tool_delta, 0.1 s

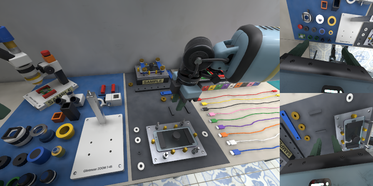R 150 331 268, -1 100 0, 16 0 -99, 34. L -305 150 103, -1 100 1, 100 1 3, 110. Base. Camera 415, 0 71 71, 100 0 0

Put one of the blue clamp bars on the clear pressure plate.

R518448501501500500500 L500500500 B500500500
